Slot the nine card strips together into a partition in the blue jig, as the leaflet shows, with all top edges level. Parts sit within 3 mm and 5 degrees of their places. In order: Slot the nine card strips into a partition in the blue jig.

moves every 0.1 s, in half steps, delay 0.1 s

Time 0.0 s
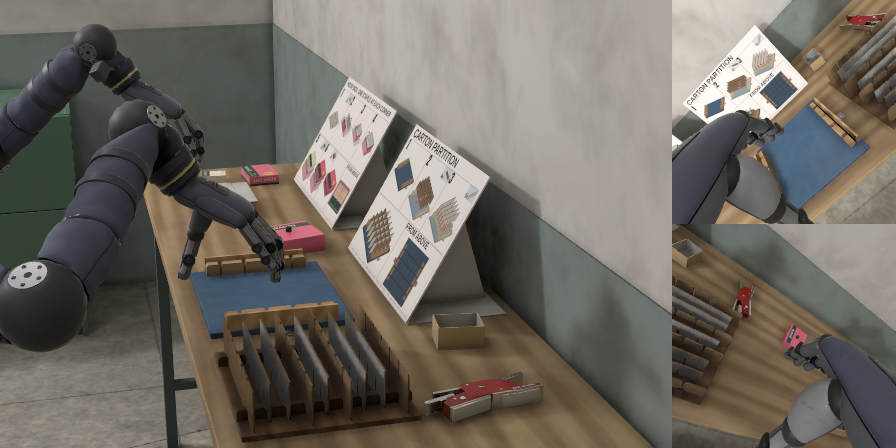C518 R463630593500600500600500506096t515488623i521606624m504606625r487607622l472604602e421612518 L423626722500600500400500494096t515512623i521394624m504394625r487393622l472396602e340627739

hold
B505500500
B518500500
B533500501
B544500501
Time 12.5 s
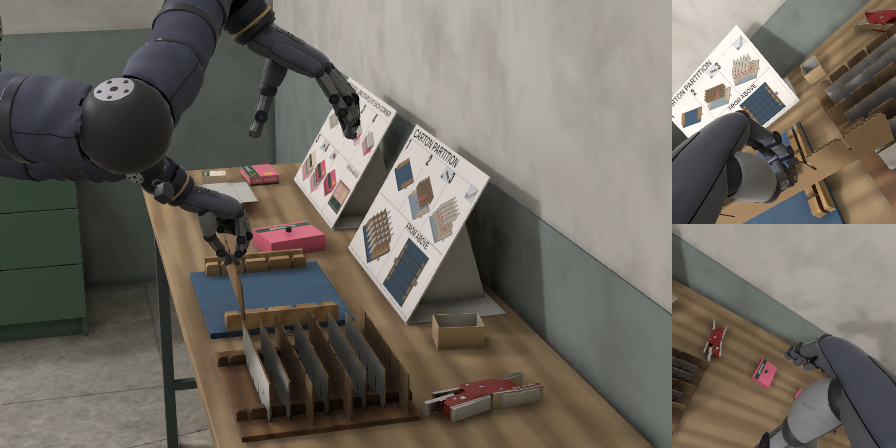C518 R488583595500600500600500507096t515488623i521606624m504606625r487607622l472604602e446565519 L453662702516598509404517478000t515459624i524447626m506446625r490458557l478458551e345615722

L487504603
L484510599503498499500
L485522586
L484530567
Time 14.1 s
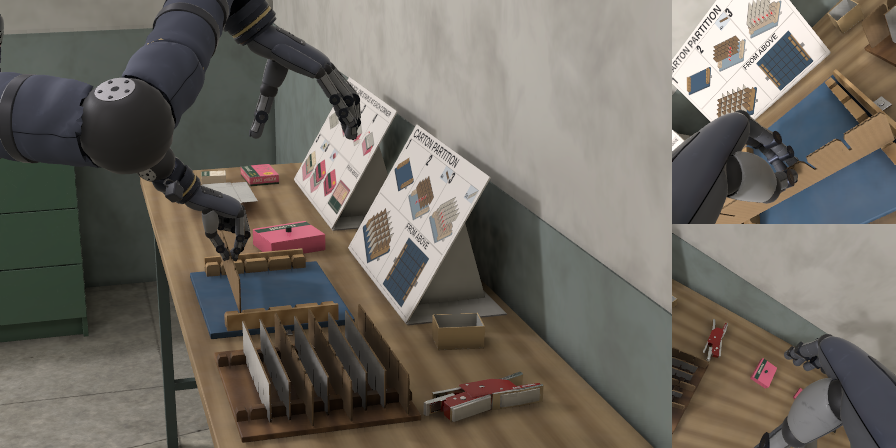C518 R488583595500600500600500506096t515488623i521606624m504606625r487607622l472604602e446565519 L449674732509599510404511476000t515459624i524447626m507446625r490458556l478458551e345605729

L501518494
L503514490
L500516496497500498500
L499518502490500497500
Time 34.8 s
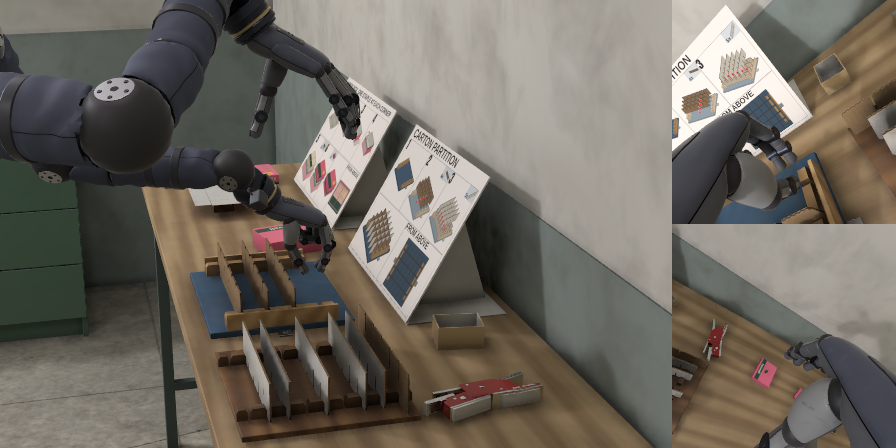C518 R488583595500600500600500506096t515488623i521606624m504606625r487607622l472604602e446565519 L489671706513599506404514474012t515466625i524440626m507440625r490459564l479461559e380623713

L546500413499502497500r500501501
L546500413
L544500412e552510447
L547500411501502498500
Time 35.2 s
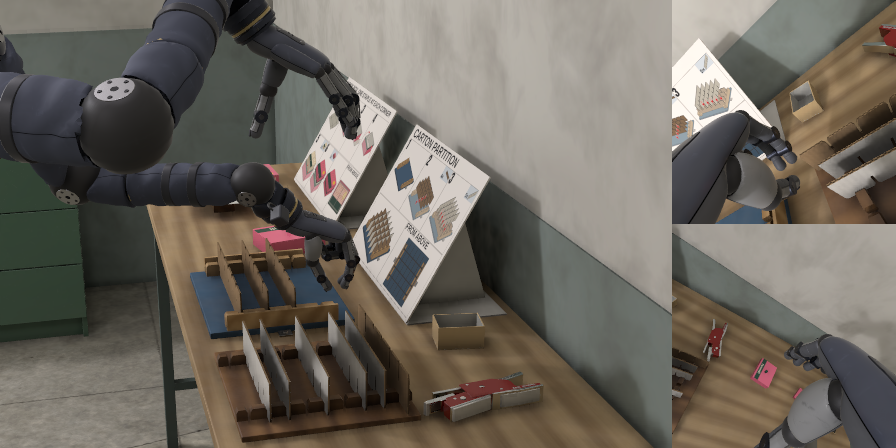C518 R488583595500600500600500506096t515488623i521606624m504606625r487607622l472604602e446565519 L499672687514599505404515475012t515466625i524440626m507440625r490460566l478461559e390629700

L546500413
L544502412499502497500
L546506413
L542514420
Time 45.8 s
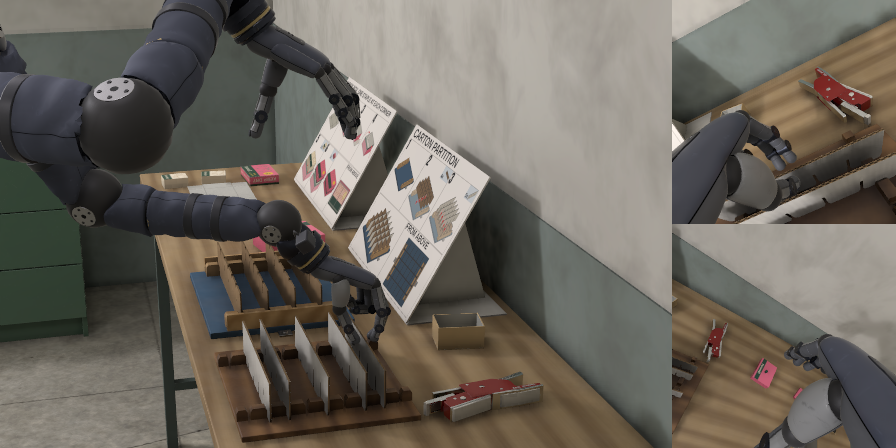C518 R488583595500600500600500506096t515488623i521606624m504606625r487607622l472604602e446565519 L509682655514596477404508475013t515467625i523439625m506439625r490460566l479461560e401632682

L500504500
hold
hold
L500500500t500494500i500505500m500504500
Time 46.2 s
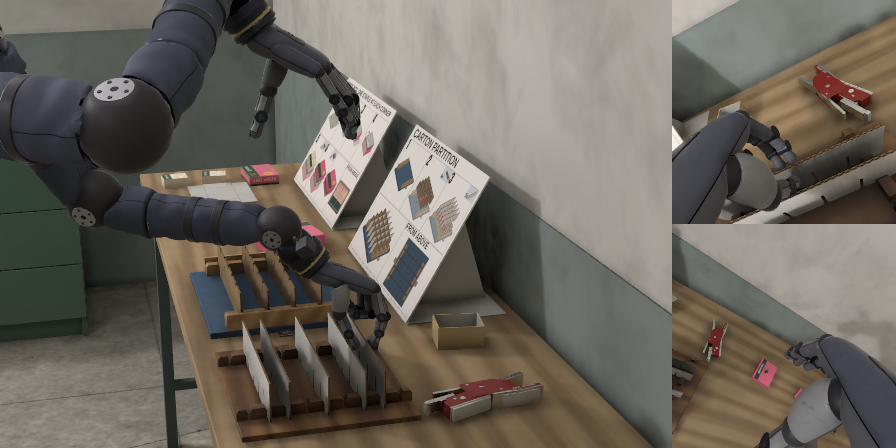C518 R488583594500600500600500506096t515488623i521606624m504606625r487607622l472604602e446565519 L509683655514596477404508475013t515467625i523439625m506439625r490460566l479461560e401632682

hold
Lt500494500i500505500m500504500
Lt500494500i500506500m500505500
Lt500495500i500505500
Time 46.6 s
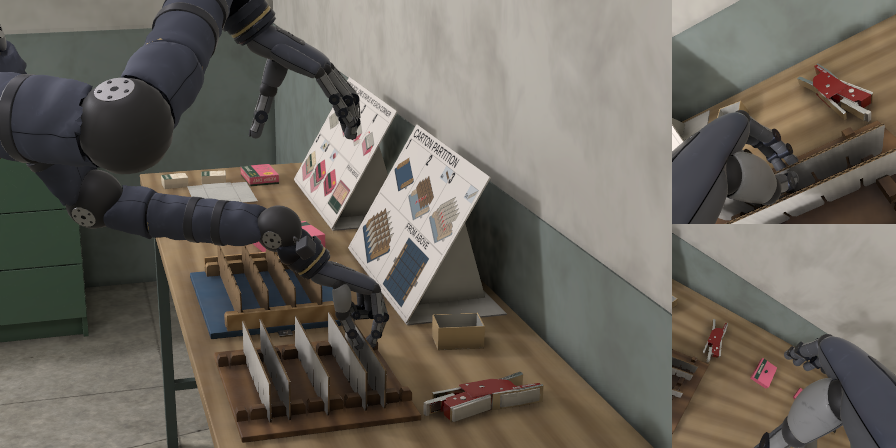C518 R488583595500600500600500506096t515488623i521606624m504606625r487607622l472604602e446565519 L509683655514596477404508475003t515461625i524444626m506443625r490460566l479461560e401632682

Lt500499499i500503499m500505500
Lt501492497i499503498m500502498l500500499
Lt501485494i498506497m500504497r500500497l500500498
Lt502479492i498508497m500506496l501500497
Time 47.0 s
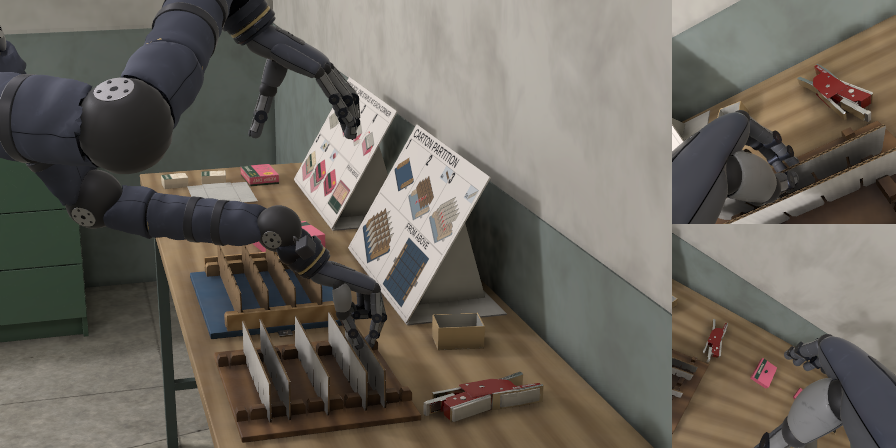C518 R488583595500600500600500506096t515488623i521606624m504606625r487607622l472604602e446565519 L509683655514596477404508475000t515461625i524446625m506446625r490460566l479461559e401632682

Lt502481493i498509497r500500497
L500492500r500500497l501499497
L500480500r500500497e502496513
L499460502r500500497l500500498
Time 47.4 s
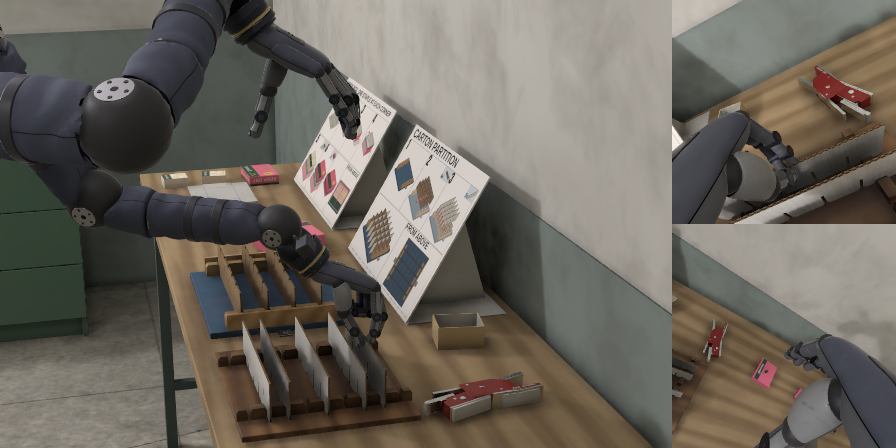C518 R488583595500600500600500506096t515488623i521606624m504606625r487607622l472604602e446565519 L509682655514596477404508475000t515459624i524446626m507446625r490460562l479461556e401632682

L499436502r500500497l500500498
L498424503
L497430510r500499498l500499498
L494448522499494502500
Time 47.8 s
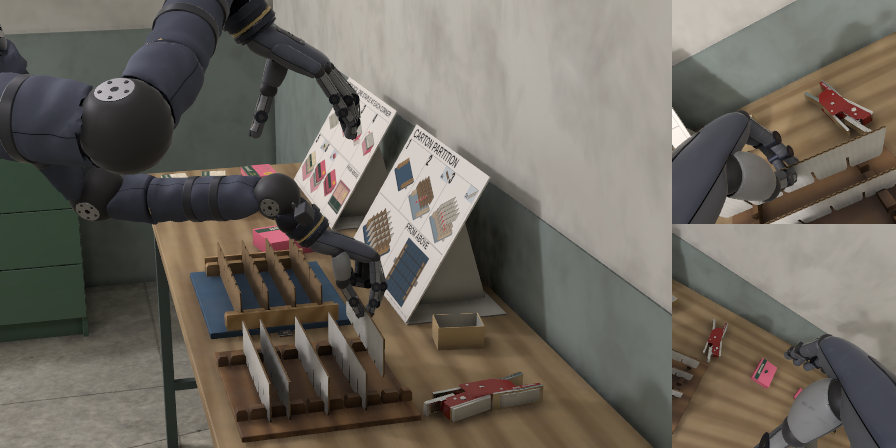C518 R488583594500600500600500507096t515488623i521606624m504606625r487607622l472604602e446565519 L508667656515596477404509474000t515459624i524446626m507445625r490460558l479460553e401630687

L486472536497486501500
L478492545500478500500r499499498l500499499
L472500548500468500500
L466500547500464500500
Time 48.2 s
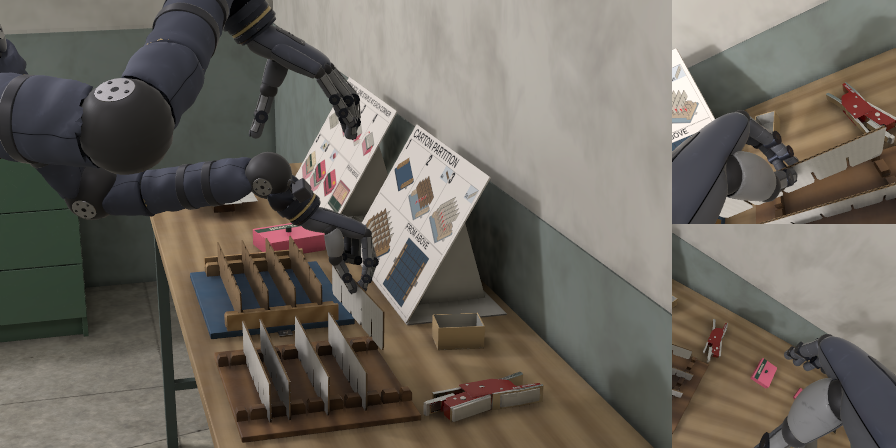C518 R488583595500600500600500507096t515488623i521606624m504606625r487607622l472604602e446565519 L504663666518596479409508458000t515459624i524446626m507445625r490459557l478459552e397632689

L464500546500464500500m499508496r500498499l500499499
L464500546502462501500
L464502546502462501500
L466502547500464500500e476508498
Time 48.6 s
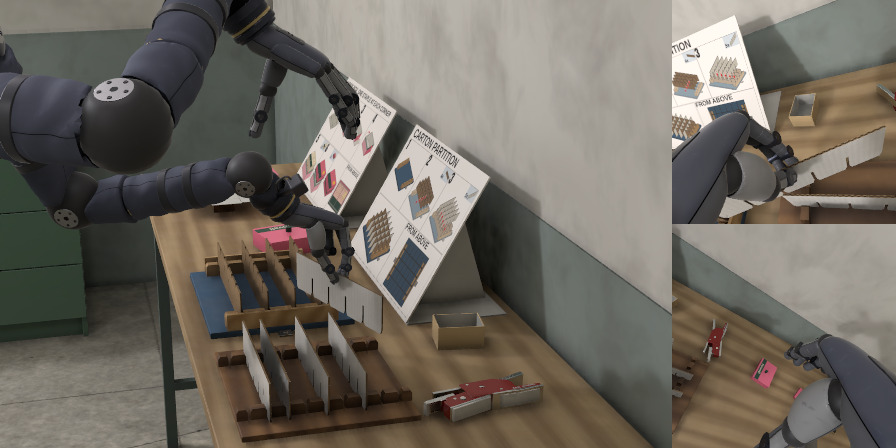C518 R488583595500600500600500507096t515488623i521606624m504606625r487607622l472604602e446565519 L497663675523596485423508437000t515459624i524446626m507446625r490457556l478458551e391635688

L465500549500464500500e479506500
L463500548501462503500
L464500546499462502500
L467500545500464500500
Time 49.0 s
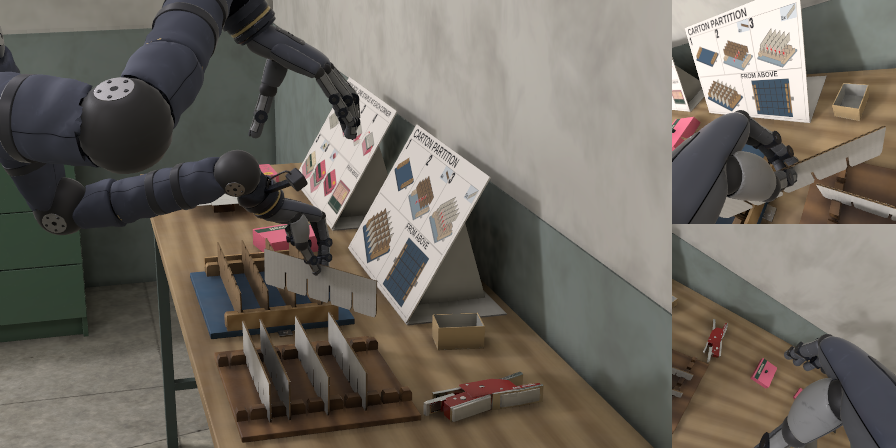C518 R488583595500600500600500507096t515488623i521606624m504606625r487607622l472604602e446565519 L489663686526596491444508418000t515459624i524446626m507446625r490457556l478458551e386637687

L467500545502464501500
L466500547502462501500
L466500547502462501500
L466500547500464500500
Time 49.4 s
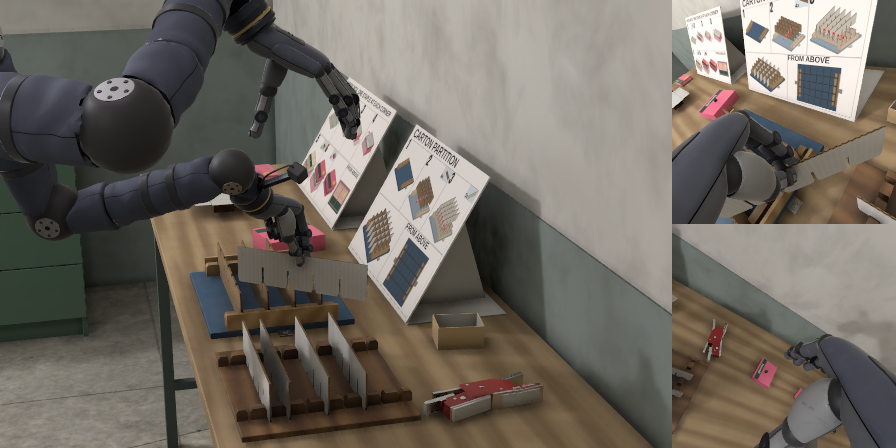C518 R488583595500600500600500506096t515488623i521606624m504606625r487607622l472604602e446565519 L482663697527596499470508405000t515459624i524446626m507446625r490457556l478458551e383639685

L466500547500464500500e498502499
L468500548501464503500e504500500
L472500548501462503500e508498498
L477502547500462500500
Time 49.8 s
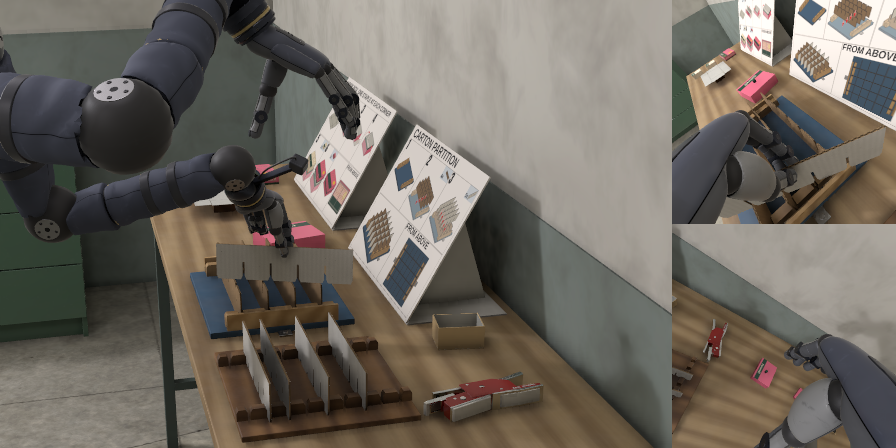C518 R488583595500600500600500506096t515488623i521606624m504606625r487607622l472604602e446565519 L475663708526596507497508400000t515459624i524446626m507446625r490457556l478458551e383639684

L483502546500464500500
L488500537500470500500
L494500522502480501500
L497500512502488501500
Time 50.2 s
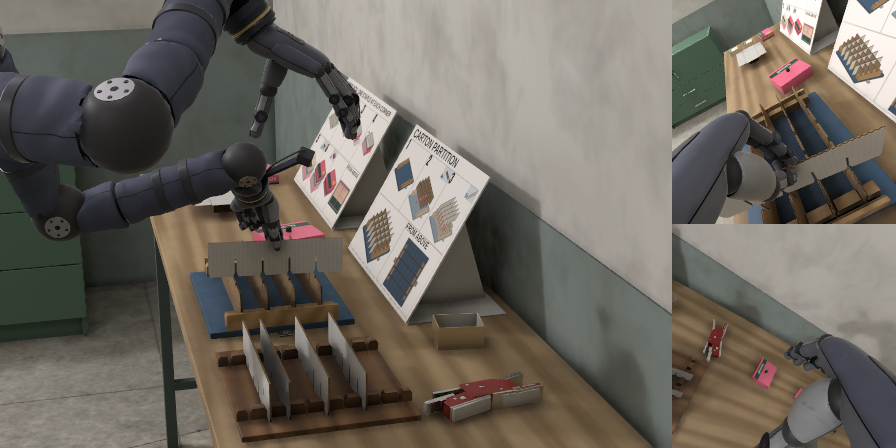C518 R488583595500600500600500506096t515488623i521606624m504606625r487607622l472604602e446565519 L471663718523596513523508403000t515459624i524446626m507446625r490457556l478458551e387638683

hold
hold
hold
L501502498501498498500
L501504498
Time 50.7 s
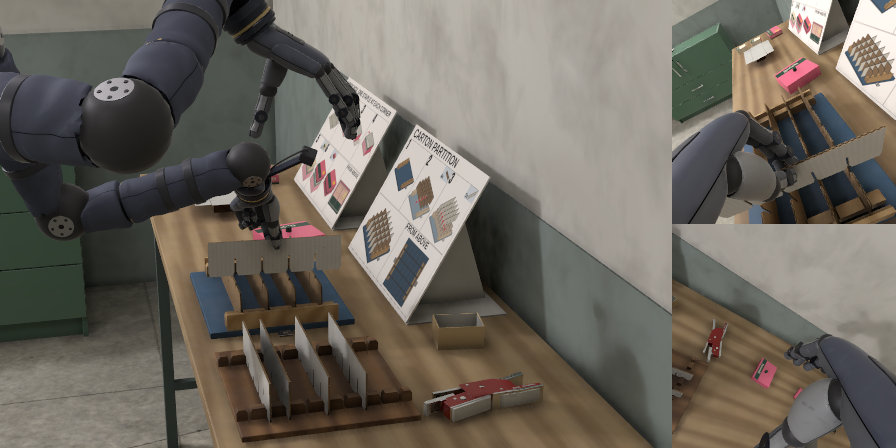C518 R488583595500600500600500506096t515488623i521606624m504606625r487607622l472604602e446565519 L471663719523596514526508404000t515459624i524446626m507446625r490457556l478458551e388638683

L501512498501498498500
L498524499501498498500t503483493
L498534499
L500542500
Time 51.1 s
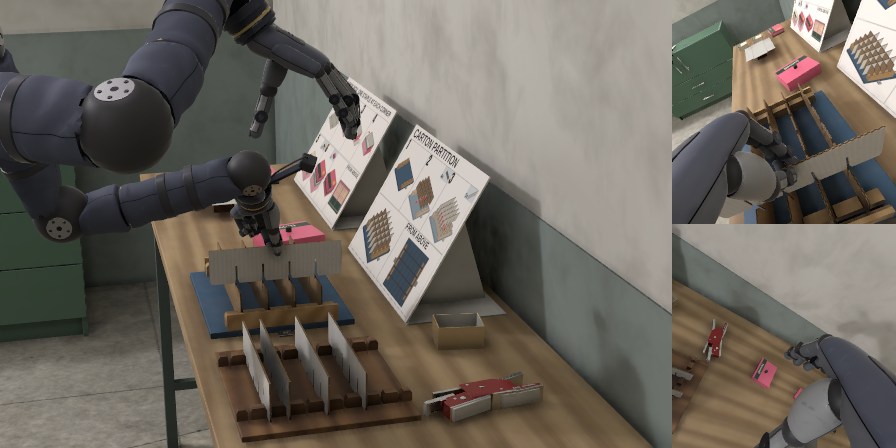C518 R488583595500600500600500506096t515488623i521606624m504606625r487607622l472604602e446565519 L471668718524596515527509404000t515459624i524446626m507446625r490457556l478458551e387639681

L500544500
L500544500
L500544500
L498542499
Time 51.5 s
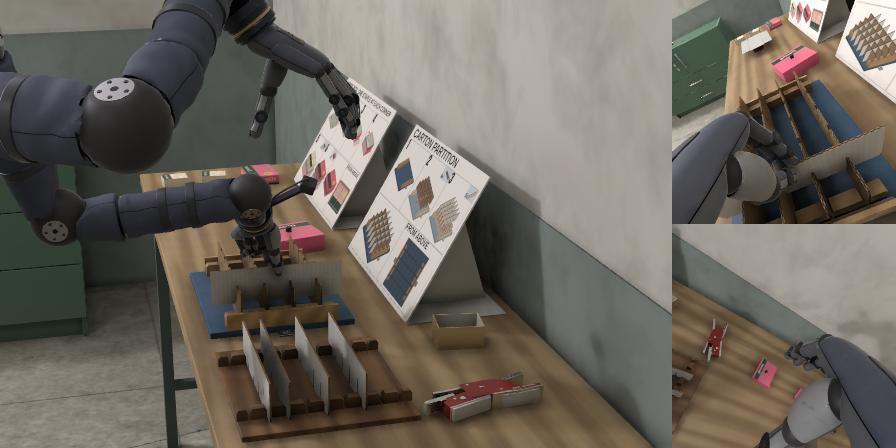C518 R488583595500600500600500506096t515488623i521606624m504606625r487607622l472604602e446565519 L471677718524596515527509404000t515459624i524446626m507446625r490457556l478458551e386639680

L498530499e496500502
L500518500
L500508500
hold
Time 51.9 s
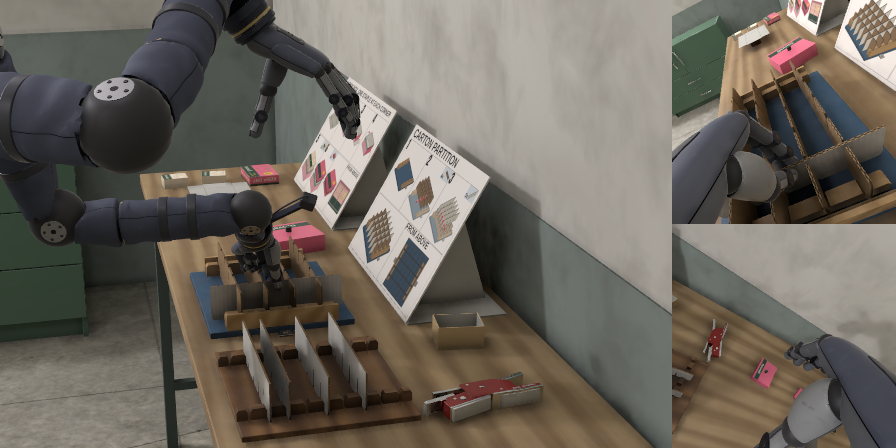C518 R488583595500600500600500507096t515488623i521606624m504606625r487607622l472604602e446565519 L471683719524596516527509404000t515459624i524446626m507446625r490457556l478458551e385639680

hold
Lt502487495i499507497m499506497
L500500500t501496499i500502499m500502499
L500498500t500501500i500499500m500499500
L500496500t500502500i500498500m500498500
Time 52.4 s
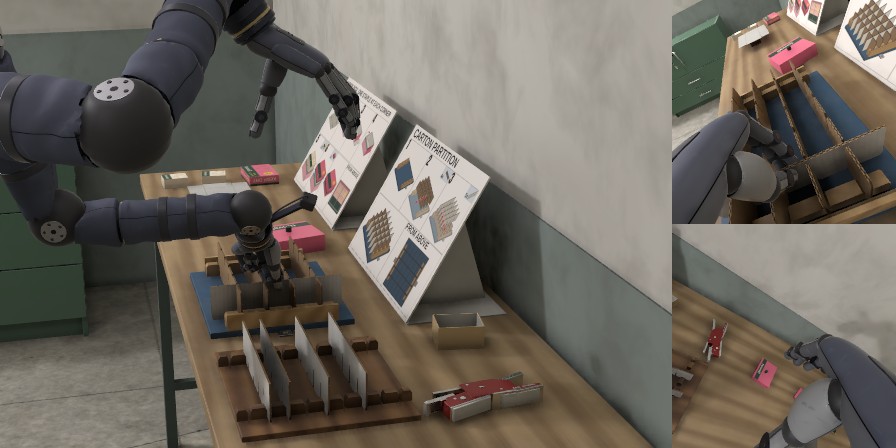C518 R488583595500600500600500506096t515488623i521606624m504606625r487607622l472604602e446565519 L471683718524596515527509404000t515459625i524445626m507445625r490457556l478458551e385639680

L500486500t500503500i500497500m500497500
L500472500t500504500i500496500m500496500
L502456497500502500500t500506500i499495500m500495500r500502504l500502504
L505448491500508500500m500498500r500501504l500501503
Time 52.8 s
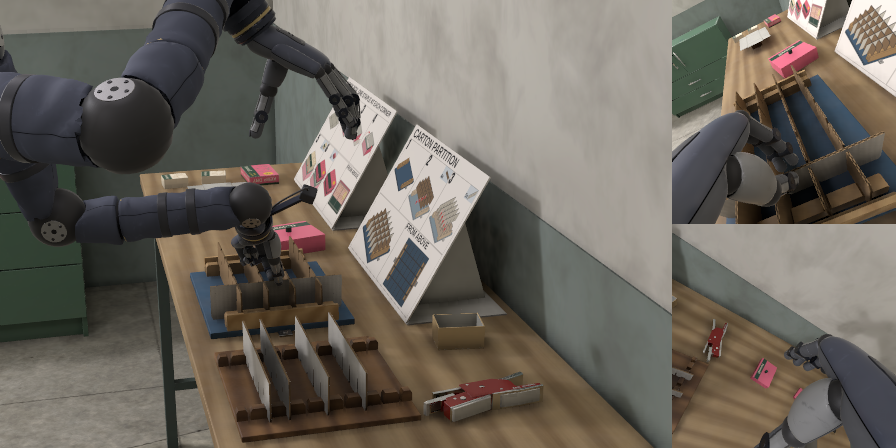C518 R488583595500600500600500506096t515488623i521606624m504606625r487607622l472604602e446565519 L471677718524596515527509404009t515464625i524441626m507440625r490458557l478459552e386639680

L510462478500516500500m500499500r500502507l501502506
L516482465500524500500l501500503
L522492455500532500500r500500504l500500503
L525498450500536500500r500500502l500500502e486502508
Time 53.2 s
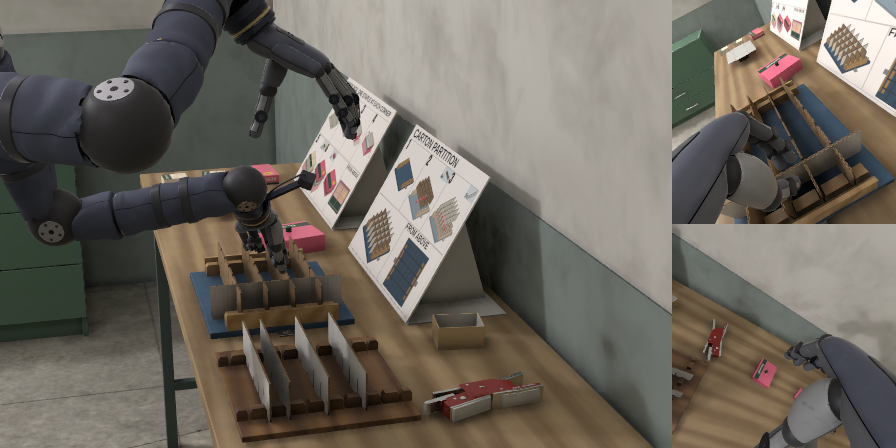C518 R488583595500600500600500506096t515488623i521606624m504606625r487607622l472604602e446565519 L474672712526596512513508401013t515467625i523439626m507439625r490459563l479460557e385639680

L525500450500538500500r500500502
L525500450500538500500
L524500447500538500500r500500502l501500501
L524500447498538499500
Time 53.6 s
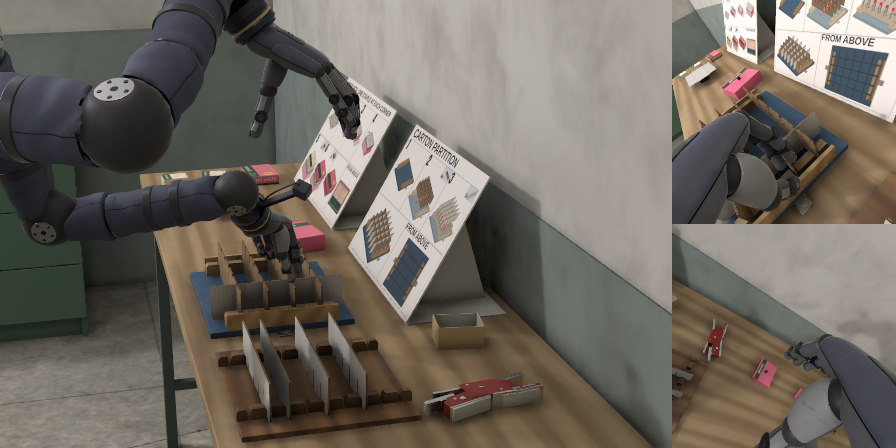C518 R488583595500600500600500506096t515488623i521606624m504606625r487607622l472604602e446565519 L480672699528596503480509402013t515467625i523439626m507439625r490459565l478460559e382640682

L525500450498536499500l500501501
L526498451500536500500
L527498449500538500500
L525498450500538500500e506494517
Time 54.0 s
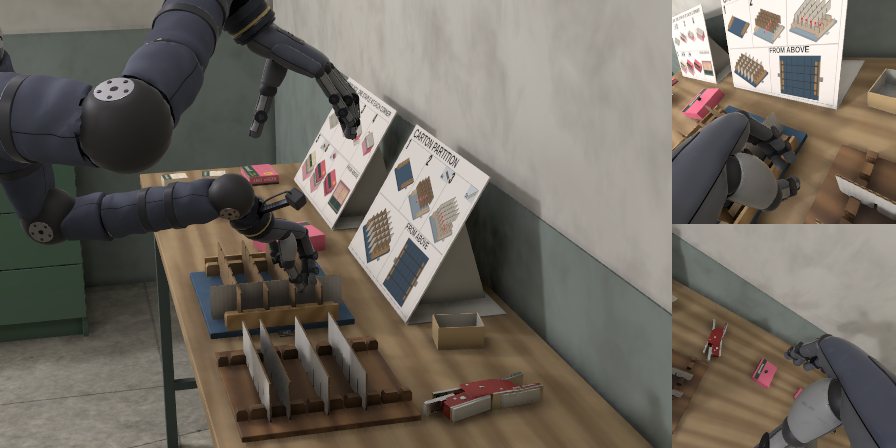C518 R488583595500600500600500506096t515488623i521606624m504606625r487607622l472604602e446565519 L485671688527596496457509410013t515467625i523439626m507439625r490459566l478461560e382640683

L525500450500538500500e508492518
L526500448498538499500l501500500e511492513
L526500448498536499500
L525498450500536500500
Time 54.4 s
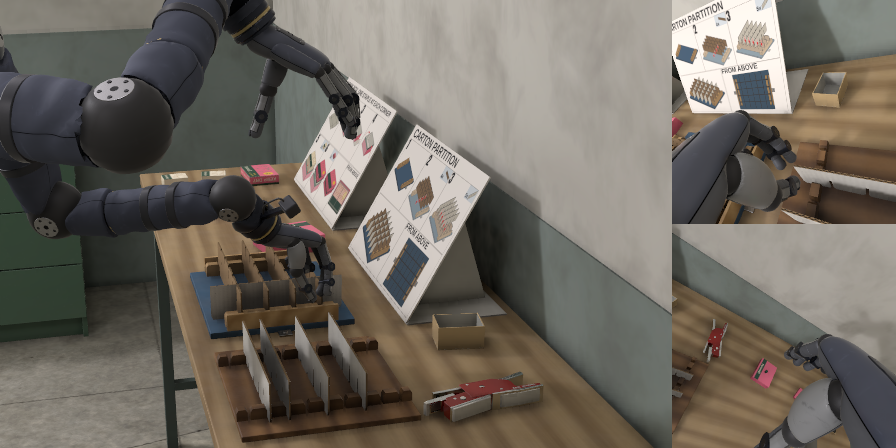C518 R488583595500600500600500506096t515488623i521606624m504606625r487607622l472604602e446565519 L491671677525596488432508427013t515467625i523439626m507439625r490459566l479461560e384638686

L525500450500538500500
L527500449500538500500
L526502451500536500500
L525504450498536499500
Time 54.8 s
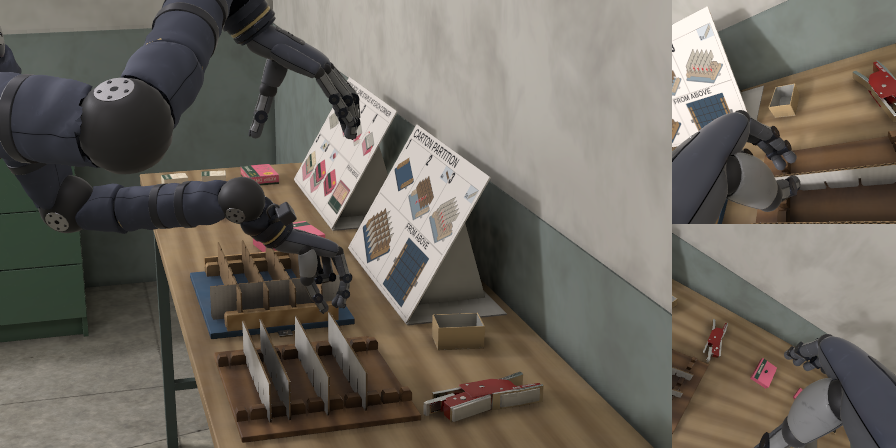C518 R488583595500600500600500506096t515488623i521606624m504606625r487607622l472604602e446565519 L496672665520596482414508449013t515467625i523439626m507439625r490459566l479461560e388636687

L524514451498534499500
L522522457500530500500
L515520470500522500500
L507514483500512500500
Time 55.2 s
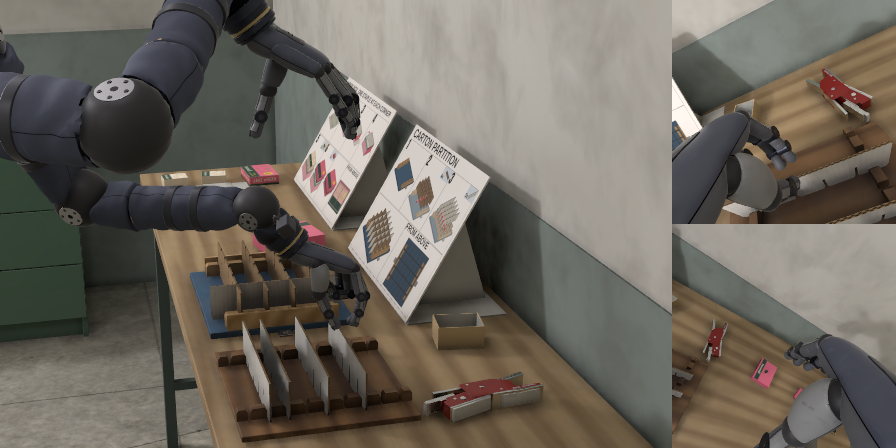C518 R488583595500600500600500506096t515488623i521606624m504606625r487607622l472604602e446565519 L501675655515596478405508471013t515467625i523439626m507439625r490459566l479461560e394633688

L501508494
hold
hold
hold
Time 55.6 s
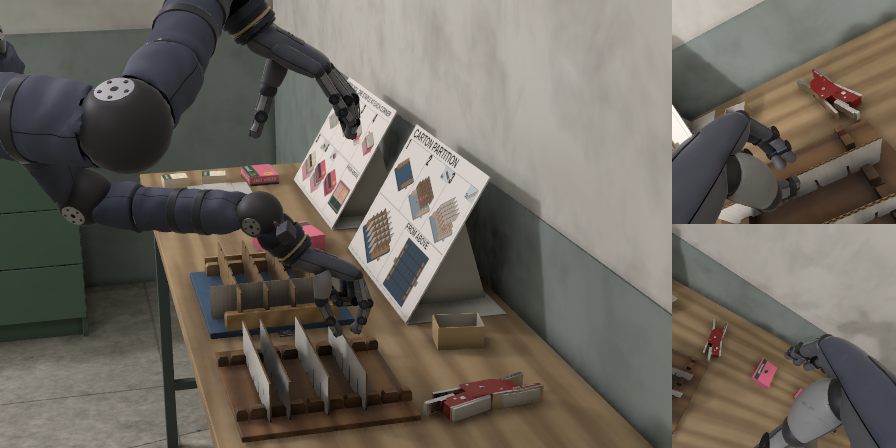C518 R488583595500600500600500506096t515488623i521606624m504606625r487607622l472604602e446565519 L502677653514596477404508474013t515467625i523439626m507439625r490459566l479461560e396633687

L501512503499500502500
L501524503
L501530503
L499528502
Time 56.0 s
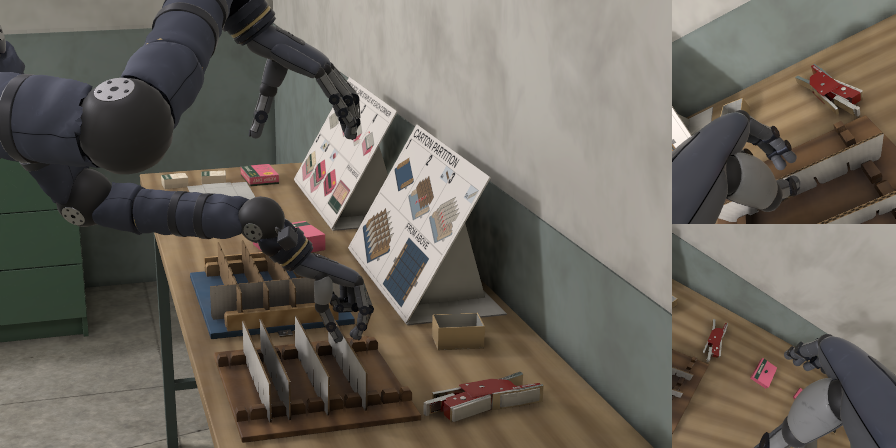C518 R488583595500600500600500506096t515488623i521606624m504606625r487607622l472604602e446565519 L502680653514596476404507474013t515467625i523439626m507439625r490459566l479461560e396633687

L498516499
hold
L500500500
hold
Lt500495500i500505500m500504500
Li500506500m500505500
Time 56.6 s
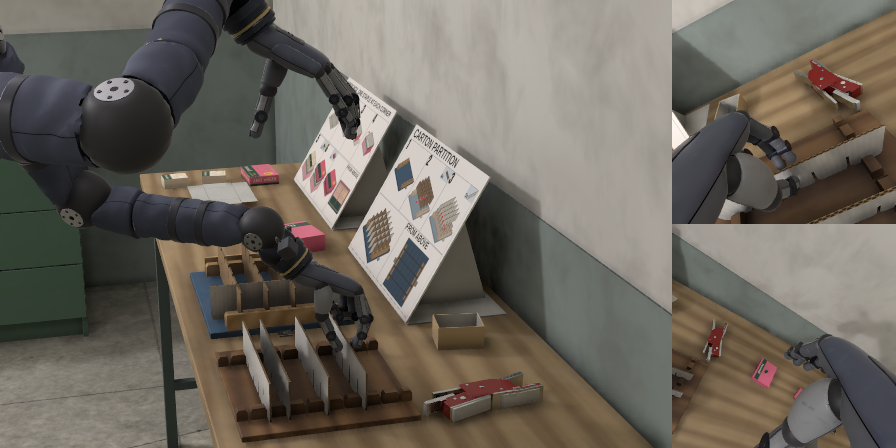C518 R488583595500600500600500506096t515488623i521606624m504606625r487607622l472604602e446565519 L502683654514596477404507474013t515467625i523439626m507439625r490459566l479461560e395634686

Lt500495500i500506500
Lt500495500i500507500m500505500
Lt500495500m500505500
Lt500498500m500505500
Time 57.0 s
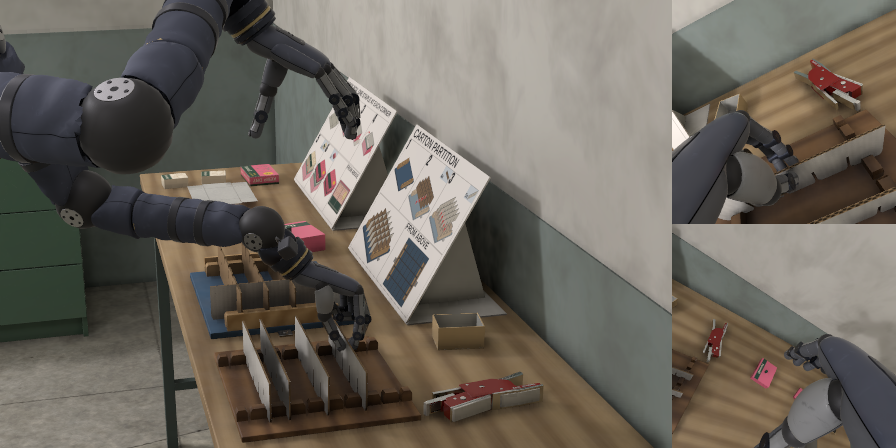C518 R488583595500600500600500506096t515488623i521606624m504606625r487607622l472604602e446565519 L502683654514596477404507474002t515462625i524445626m507445625r490459566l479461560e395634686

Lt500493498i499505498m499502499r500500499
Lt501486495i498508497m499504497r500500497l500500498
L500498500t502480492i498509496m499506496
L500486500m499507496r500500497l501500497
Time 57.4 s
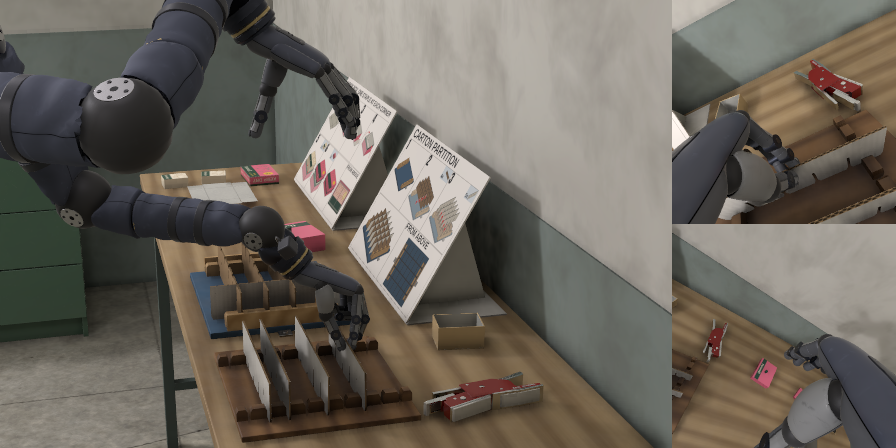C518 R488583595500600500600500506096t515488623i521606624m504606625r487607622l472604602e446565519 L502683654514596477404507474000t515461625i524447626m506447625r490459565l479461559e395634686

L500470500t502481493i497511496m499508496r500500497
L500444500i497512496r500500497l501499497e507488520
L501424503r500500497
L498426511
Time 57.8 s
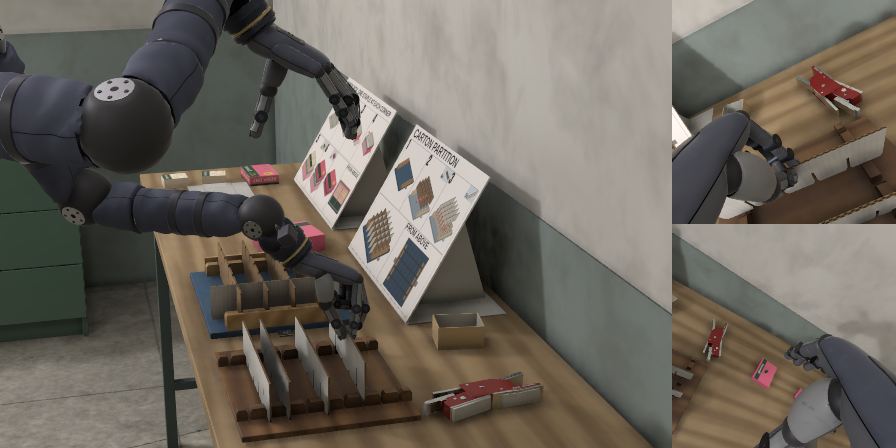C518 R488583594500600500600500506096t515488623i521606624m504606625r487607622l472604602e446565519 L502676653514596477404508474000t515460625i524447626m506447625r490459562l479461556e396632688

L495440520500498500500i497510496r500500497l500500498
L489464535500490500500
L483486550499480502500
L476498558499472502500r500499498l500499498
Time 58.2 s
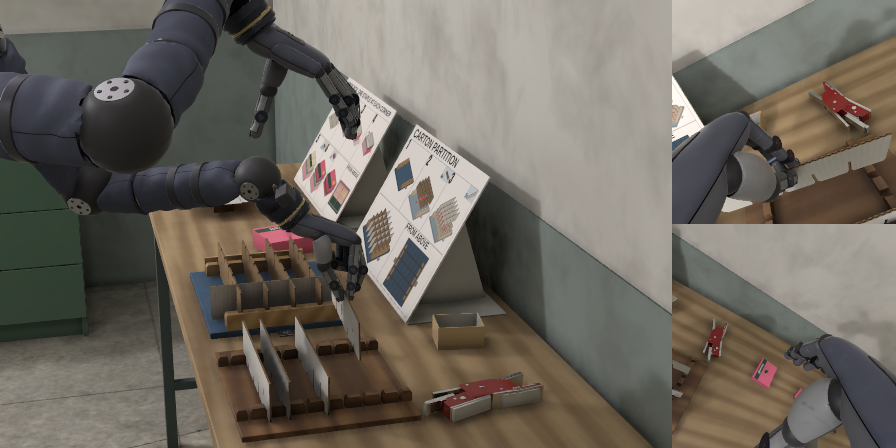C518 R488583594500600500600500507096t515488623i521606624m504606625r487607622l472604602e446565519 L501663658515596477405508471000t515460625i524448626m506447625r490460559l479460553e396630693

L472498560500466500500
L468500560500464500500
L469502558500464500500r499499499l500499499
L469502558502462501500
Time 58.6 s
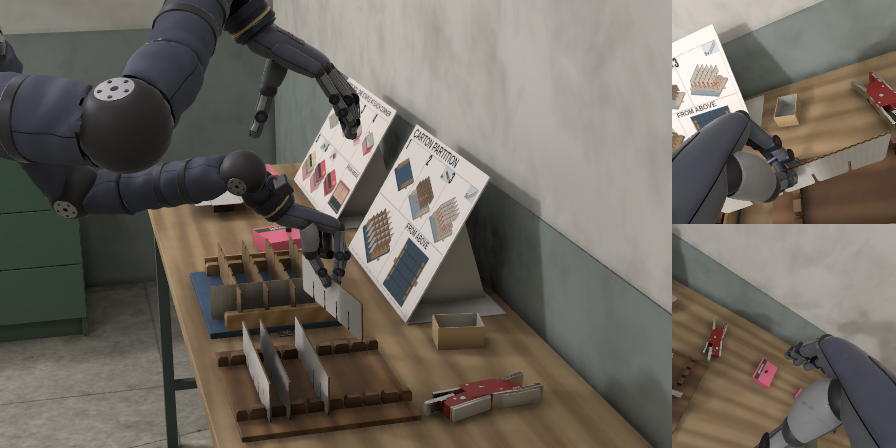C518 R488583595500600500600500507096t515488623i521606624m504606625r487607622l472604602e446565519 L495663672520596481414507449000t515460625i524448626m506447625r491459557l479459551e389633695

L469500558502462501500
L470500559500464500500e480506502
L470500559500464500500e482504503
L469500558502462501500e485506498
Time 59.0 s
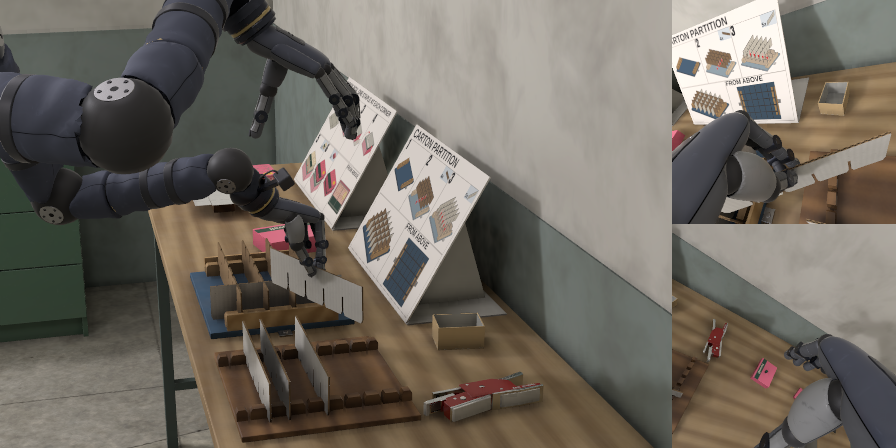C518 R488583594500600500600500506096t515488623i521606624m504606625r487607622l472604602e446565519 L488663687525596488435507424000t515460625i524448626m506447625r490458556l478458551e382635695

L469500558502462501500e489506496
L471502557502464501500e490504497
L471500557502464501500
L470500559500462500500
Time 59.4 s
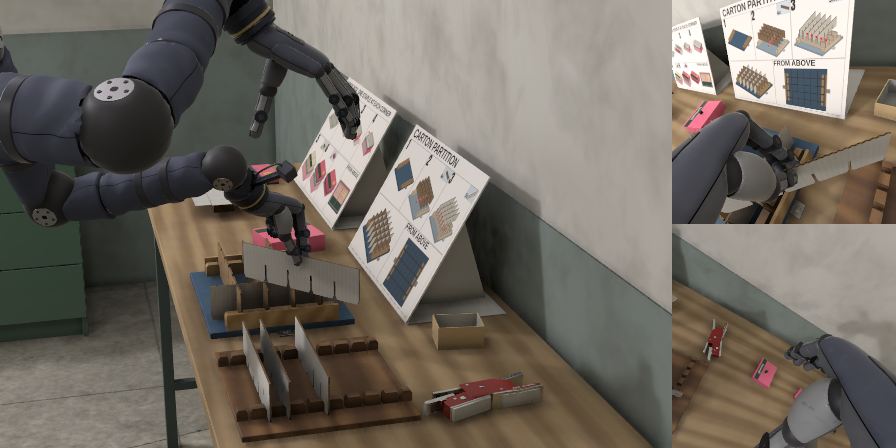C518 R488583595500600500600500506096t515488623i521606624m504606625r487607622l472604602e446565519 L481663700527596496459508409000t515460625i524448626m506447625r490458556l478458551e379636694

L469502558500462500500
L469502558502462501500
L471500557502462501500
L475498559500464500500e508496502
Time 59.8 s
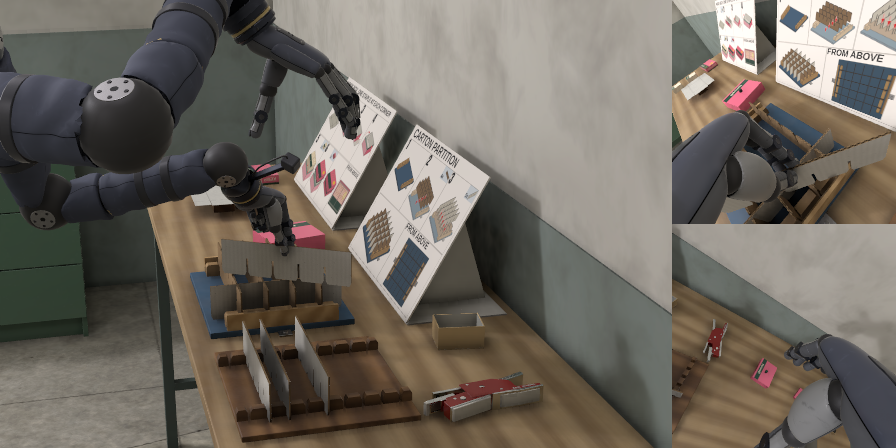C518 R488583595500600500600500507096t515488623i521606624m504606625r487607622l472604602e446565519 L475663712527596503484508402000t515460625i524448626m506447625r490458556l478458551e379637693

L477500560500464500500e512494507
L481500556502464501500
L485500549500466500500
L492500534500476500500
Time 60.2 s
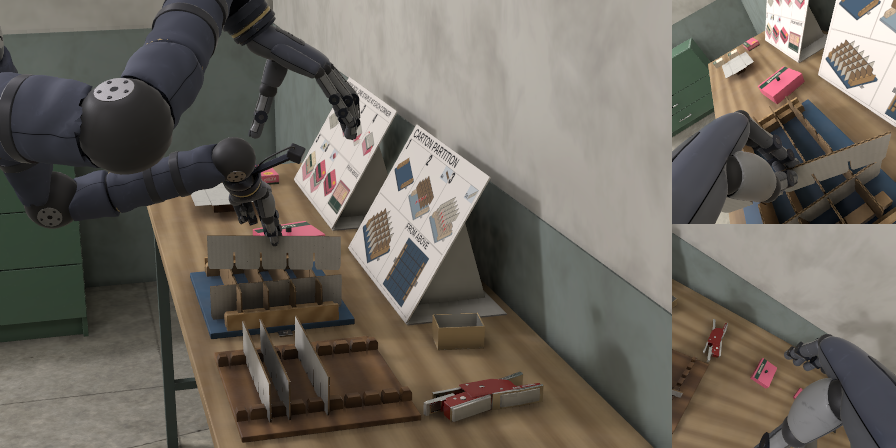C518 R488583595500600500600500506096t515488623i521606624m504606625r487607622l472604602e446565519 L470663726525596511512508401000t515460625i524448626m506447625r490458556l478458551e381636693

L496500519502486501500
L498500508502492501500
hold
hold
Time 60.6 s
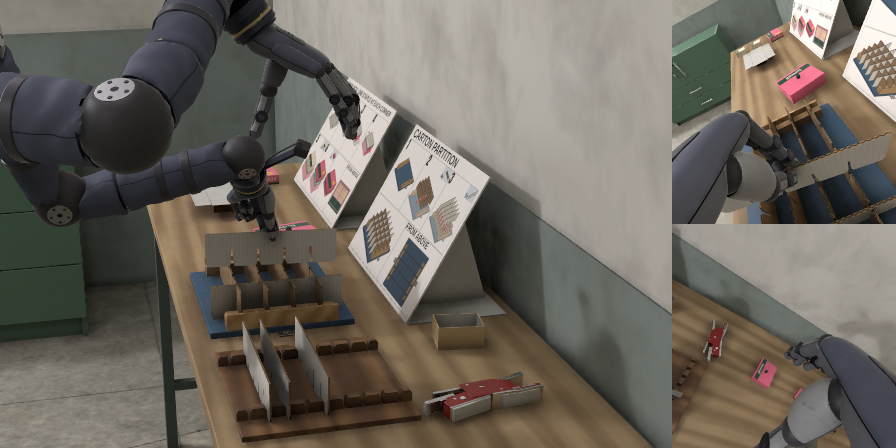C518 R488583594500600500600500506096t515488623i521606624m504606625r487607622l472604602e446565519 L468663731523596514525508404000t515460625i524448626m506447625r490458556l478458551e384635693

L501498498498498499500
L499500497498494499500
L499500497498492499500t504480492i497511496r500499499
L499502497497490498500
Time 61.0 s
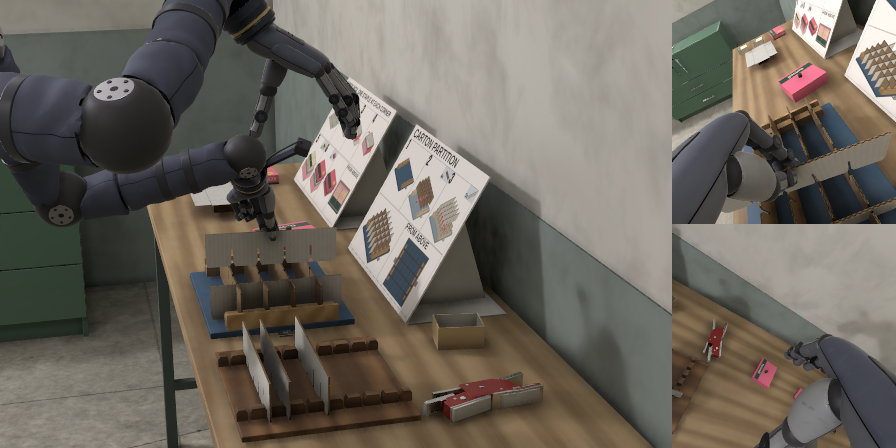C518 R488583595500600500600500506096t515488623i521606624m504606625r487607622l472604602e446565519 L468663731523596514528507404000t515460625i524448626m506447625r490458556l478458551e385635692

L498512499
L498524499500496500500
L500534500
L500542500
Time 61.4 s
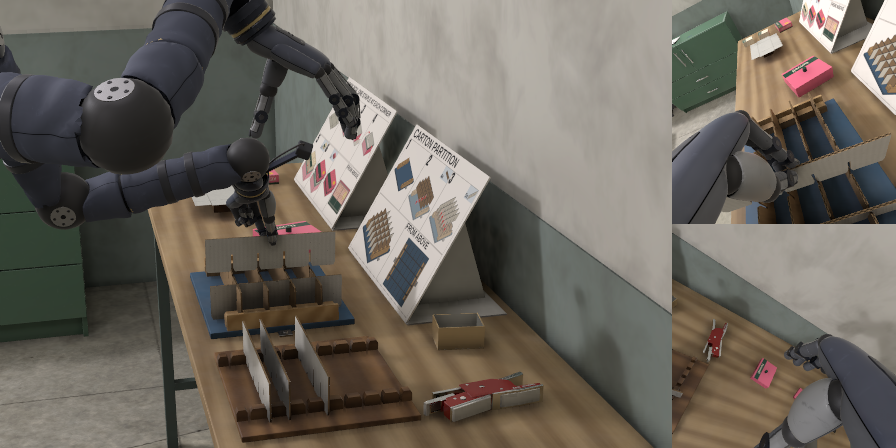C518 R488583595500600500600500506096t515488623i521606624m504606625r487607622l472604602e446565519 L468666730523596514533506406000t515460625i523449626m506447625r490457556l478458551e386636690

L500546500
L500544500
L500542500
L498540499
